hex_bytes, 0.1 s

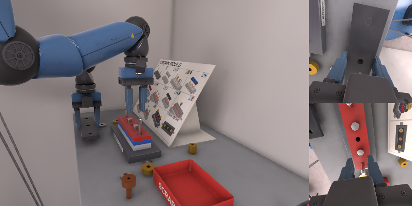R -53 166 569, 0 100 0, 92 0 40, 31. L -235 262 656, 0 100 0, -92 0 -39, 54. Base. Camera 1159, 1 26 97, 100 -3 0

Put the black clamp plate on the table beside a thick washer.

7F57FE874800800800AAF7FE800840800800800937800800800
